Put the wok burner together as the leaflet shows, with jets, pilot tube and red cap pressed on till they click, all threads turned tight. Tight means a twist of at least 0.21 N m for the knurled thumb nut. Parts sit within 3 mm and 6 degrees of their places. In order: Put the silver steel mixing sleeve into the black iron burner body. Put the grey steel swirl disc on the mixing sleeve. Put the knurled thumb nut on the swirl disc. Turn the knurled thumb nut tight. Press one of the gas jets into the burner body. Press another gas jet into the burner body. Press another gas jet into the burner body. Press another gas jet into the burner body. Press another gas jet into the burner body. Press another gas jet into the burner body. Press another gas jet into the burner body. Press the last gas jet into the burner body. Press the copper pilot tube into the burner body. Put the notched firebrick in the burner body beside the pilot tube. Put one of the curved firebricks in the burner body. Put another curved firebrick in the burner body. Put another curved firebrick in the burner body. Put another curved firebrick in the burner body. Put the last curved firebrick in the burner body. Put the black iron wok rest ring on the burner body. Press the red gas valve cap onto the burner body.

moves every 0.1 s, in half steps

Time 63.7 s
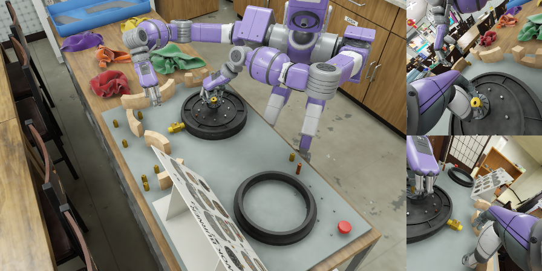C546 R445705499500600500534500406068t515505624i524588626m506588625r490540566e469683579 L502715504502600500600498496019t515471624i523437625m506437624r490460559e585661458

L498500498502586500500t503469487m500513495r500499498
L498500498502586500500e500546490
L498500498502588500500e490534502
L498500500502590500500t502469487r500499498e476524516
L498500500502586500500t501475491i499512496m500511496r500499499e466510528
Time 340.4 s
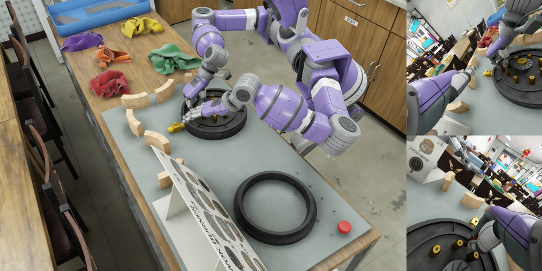C546 R484719495499600500413500451002t515535624i516558626m507545562r490542556e493674582 L502699451500600500594500465030t555396574i527356597m505346602r482355597e589677416

R500494500
R500494500t503510497i501491497r499501499
Rt502512496i501489496
Rt503514495i502487495
Rt502516494i502486494
Rt503518494i503484494
Rt501509497i501492497
R500498500t500499500i500500501
R500500500i500501500
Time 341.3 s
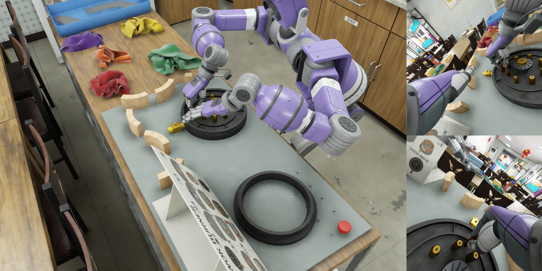C546 R484719495499600500413500451002t516534624i516558625m507545562r489543555e493674582 L502699451500600500594500465030t555396574i527356597m505346602r482355597e589677416

Rt500498500i500502500
R500500500500500498500t500498500i499502499
Rt500497500i499503500
R500490500t500494500i499507500m500499504r500498504
R500472500t500495500r501497506
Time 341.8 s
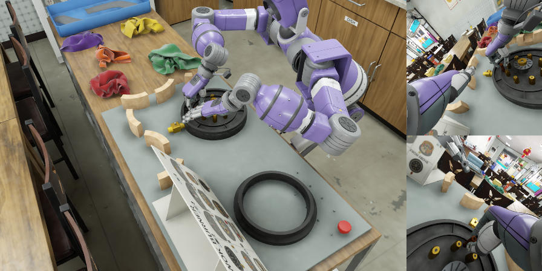C546 R484717495500600500413500451010t515529624i515564625m507545564r489542557e493674582 L502699451500600500594500465030t555396574i527356597m505346602r482355597e589677416

R500458500m500499508r501498507
R502452500m500500504r501499506
R502462500r500500505
R500482500m499500502
hold
